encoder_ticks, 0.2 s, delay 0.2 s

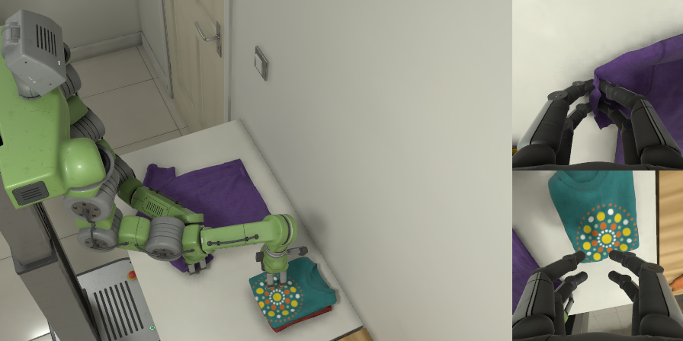R joints 28 -3 69 47 120 148 -163, 485 -412 181, 0 1 -100, -26 -97 -1, 34, tips 18 -25 147, 18 25 146, -18 25 147, -18 -24 146. L joints -60 24 -3 78 137 123 108, 314 -210 17, 0 0 -100, 0 100 0, 0, tips 19 7 147, 18 -9 148, -18 -7 148, -18 7 147. Torso joints 747. Base. Camera 62 -1042 1658, 29 53 -79, 90 -43 5
2367,2018,2829,2579,3418,3729,195,34,18,-25,147,18,25,146,-18,25,147,-18,-24,146,1360,2318,2015,2941,3604,3450,3273,0,19,7,147,18,-9,148,-18,-7,148,-18,7,147,747,0,0,2048

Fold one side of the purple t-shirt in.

2366,2008,2855,2557,3430,3713,209,34,18,-25,147,18,25,147,-18,25,147,-18,-25,147,1360,2281,2024,2999,3606,3444,3277,0,19,-23,127,18,34,116,-18,35,115,-18,-34,116,746,0,0,2048
